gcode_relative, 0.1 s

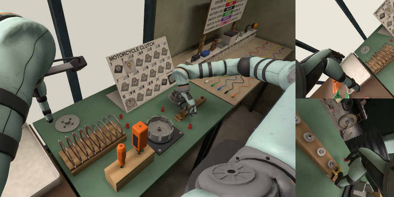R 408 -226 41, 7 23 -97, -100 3 -7, 27, tips 13 12 91, 13 67 91, 5 37 62. L 445 358 418, 0 0 -100, -100 0 0, 81, tips 13 10 103, 18 -89 104, 3 -89 105. Base. Camera 77 412 709, 52 -56 -65, -70 -72 6

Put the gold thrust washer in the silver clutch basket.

T1 G91 G1 X-0.2 Y1.1 Z-3.1 A0.1 B-0.5 C-0.3 S27.5
